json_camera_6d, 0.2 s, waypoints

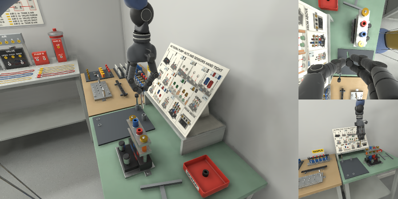R -30 -51 695, -2 85 52, -92 18 -34, 9, tips 0 -17 176, 15 15 178, -15 15 178. Camera 1435, -2 -85 -53
{"arm": {"position": [-0.030, -0.051, 0.695], "rotation": [0.387, 0.491, -0.781, -0.922, 0.184, -0.341], "gripper": 0.009, "thumb": [0.000, -0.017, 0.176], "index": [0.015, 0.015, 0.178], "middle": [-0.015, 0.015, 0.178]}}

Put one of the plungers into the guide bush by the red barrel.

{"arm": {"position": [-0.032, -0.038, 0.644], "rotation": [0.387, 0.483, -0.786, -0.922, 0.177, -0.345], "gripper": 0.000, "thumb": [0.000, -0.008, 0.172], "index": [0.015, 0.007, 0.175], "middle": [-0.015, 0.008, 0.175]}}
